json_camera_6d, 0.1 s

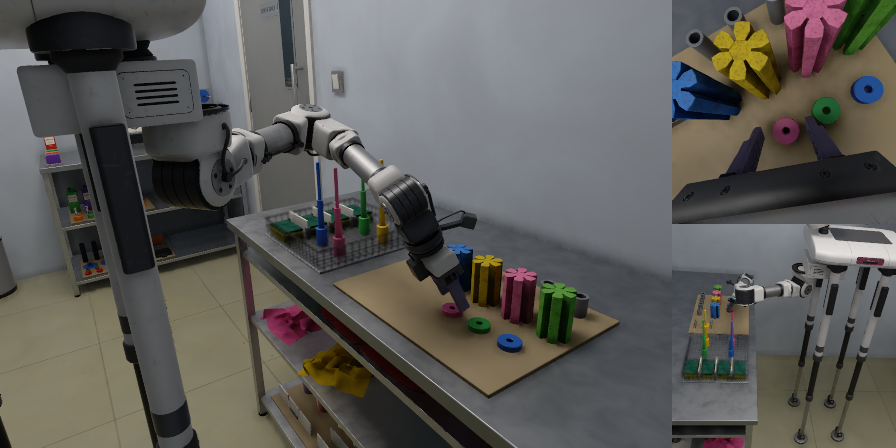R 220 135 860, 47 78 41, 28 31 -91, 58. Base. Camera 471, -5 -94 -33
{"arm": {"position": [0.220, 0.135, 0.860], "rotation": [0.835, -0.545, 0.070, 0.279, 0.312, -0.908], "gripper": 0.058}, "base": [0.000, 0.000, 0.000]}

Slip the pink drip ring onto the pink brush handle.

{"arm": {"position": [0.221, 0.151, 0.866], "rotation": [0.835, -0.545, 0.070, 0.279, 0.311, -0.908], "gripper": 0.027}, "base": [0.000, 0.000, 0.000]}
